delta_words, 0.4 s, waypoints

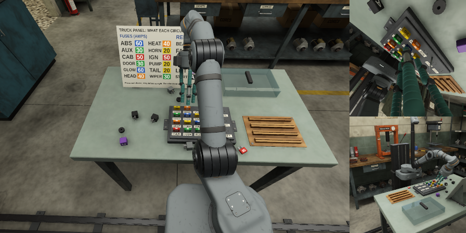R 58 541 487, -3 82 -57, 4 57 82, 39. Base. Head 2 54. Camera 647, 0 81 59, 100 0 0

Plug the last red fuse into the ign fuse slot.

R right 0 B500543500 E499500
